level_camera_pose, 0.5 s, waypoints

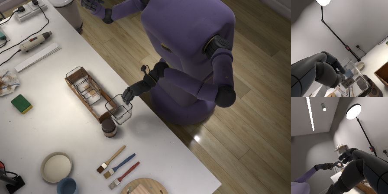R -247 936 1047, 89 24 -39, -26 -43 -87, 83, tips 17 -11 104, 26 92 107, 7 92 107. L -89 1041 559, -46 79 -41, 59 62 53, 0, tips 17 -34 105, 26 -48 107, 7 -48 107. Camera 1249, -1 87 48, 100 1 0
R438734512589524461474457413083t500500500i500500500m500500500 L478760390454579459559562553000t500500500i500500500m500500500

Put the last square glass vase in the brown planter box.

R438734512589525461474457413083 L453764409451577458558564551000t504472485i500521487m500512494
